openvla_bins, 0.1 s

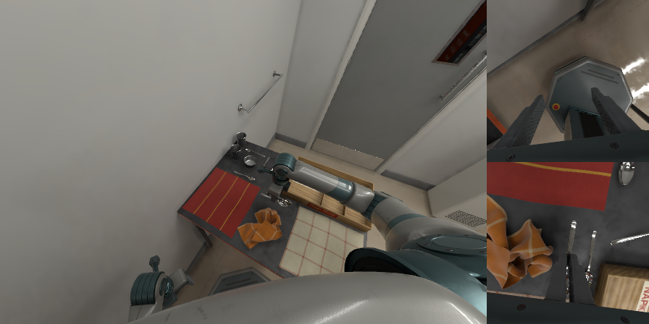R 148 177 785, 0 64 77, 50 -66 56, 5. L -247 507 638, 3 64 77, 79 -49 38, 83. Base. Head -12 50. Camera 1590, 0 -64 -77

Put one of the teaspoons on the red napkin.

113 125 131 128 128 128 0 128 128 128 128 128 128 165 128 128 128 128 128
